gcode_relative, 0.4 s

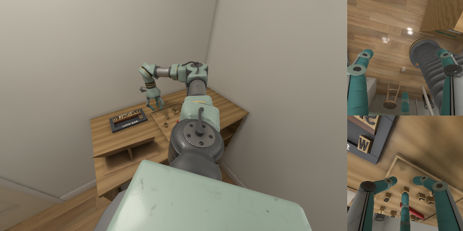R 320 -634 925, -15 1 -99, -67 -74 9, 40, tips 0 -28 146, 24 14 147, -24 14 147. L 422 160 1089, 0 0 -100, 0 -100 0, 142, tips 0 82 147, 71 -41 147, -71 -41 147. Base. Head -74 43. Camera 47 -82 1416, 20 -70 -68, -96 -27 0

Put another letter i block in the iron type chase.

T1 G91 G1 X-57.1 Y-41.1 Z-0.6 A4.6 B5.8 C-38.0 S40.3
